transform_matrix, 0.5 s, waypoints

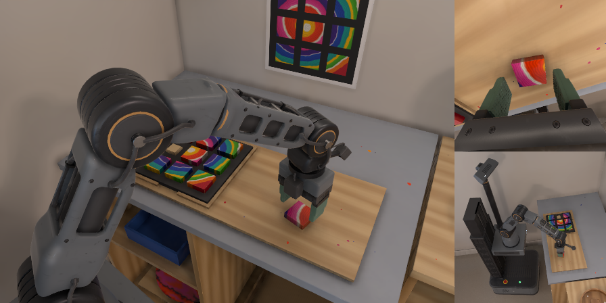R 497 -176 58, -1 0 -100, -13 -99 0, 66. Base. Camera 23 -393 636, 57 51 -65, 63 -77 -5
matrix: 0.991 -0.132 -0.006 0.497 -0.132 -0.991 -0.001 -0.176 -0.006 0.002 -1.000 0.058; gripper: 0.066
base: 0.000 0.000 0.000

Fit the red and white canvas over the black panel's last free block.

matrix: 0.991 -0.132 -0.005 0.497 -0.132 -0.991 -0.002 -0.176 -0.005 0.002 -1.000 0.029
